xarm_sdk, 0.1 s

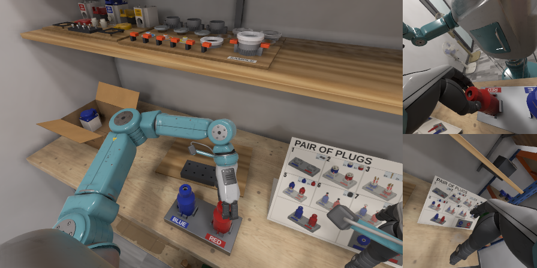R 492 -75 342, 9 11 -99, 99 6 10, 96, tips 15 -12 123, 21 106 124, 4 106 125. L 415 177 146, 0 0 -100, 34 94 0, 33, tips 15 -22 124, 22 -71 125, 4 -70 125. Base. Camera 202 -31 668, 42 64 -65, 84 -55 0
right.set_servo_cartesian([491.5, -74.5, 342.1, 174.4, -6.2, 94.1])
right.set_gripper_position(850)
right.move_thumb(15.0, -12.0, 123.1)
right.move_index(21.2, 105.6, 124.3)
right.move_middle(4.0, 106.3, 125.3)
left.set_servo_cartesian([415.4, 177.3, 146.5, -179.8, -0.2, 160.1])
left.set_gripper_position(290)
left.move_thumb(15.4, -22.4, 124.2)
left.move_index(21.7, -70.8, 125.5)
left.move_middle(4.5, -69.7, 125.1)
base.move(0.0, 0.0, 0.0)

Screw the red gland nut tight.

right.set_servo_cartesian([491.3, -74.8, 341.9, 174.4, -6.2, 94.2])
left.set_servo_cartesian([415.1, 176.9, 146.4, -180.0, -0.1, 133.9])
left.set_gripper_position(157)
left.move_thumb(15.4, -29.4, 123.2)
left.move_index(21.2, -65.3, 124.5)
left.move_middle(4.4, -67.7, 124.6)
base.move(-0.1, 0.1, 0.0)
